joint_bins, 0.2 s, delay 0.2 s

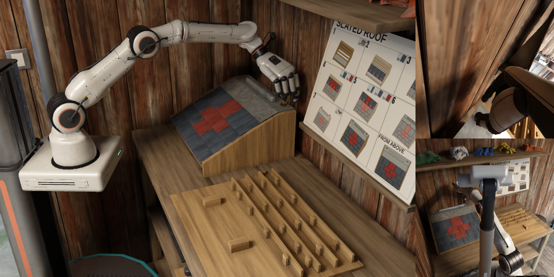R joints -30 50 51 -64 74 75, 839 292 253, 23 10 -97, 67 -74 9, 16, tips 21 40 176, 22 93 178, 9 62 106, -14 57 94, -31 56 85. Torso joints 575. Base. Camera 689 -1356 928, -9 88 -46, 100 8 -4

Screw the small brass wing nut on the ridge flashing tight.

136 111 159 143 69 102 15 128 126 128 128 130 129 128 128 128 127 128 128 128 128 128 128 128 128 128
